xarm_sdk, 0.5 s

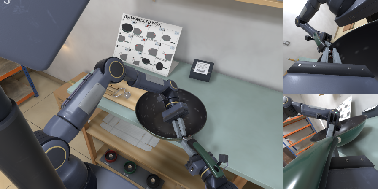R 419 -122 68, 53 85 -2, 80 -50 -32, 7. L 439 -92 87, -72 -64 -27, -26 61 -75, 13. Base. Camera -63 -209 746, 63 39 -67, 52 -85 0
right.set_servo_cartesian([418.7, -121.9, 68.0, -93.6, -71.4, -28.3])
right.set_gripper_position(55)
left.set_servo_cartesian([439.0, -92.1, 86.7, -109.8, -37.0, 144.0])
left.set_gripper_position(101)
base.move(0.0, 0.0, 0.0)

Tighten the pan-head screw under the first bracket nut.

right.set_servo_cartesian([419.0, -121.4, 68.3, -93.7, -71.4, -28.3])
right.set_gripper_position(35)
left.set_servo_cartesian([441.9, -96.2, 88.7, -218.8, -73.4, 269.9])
left.set_gripper_position(78)
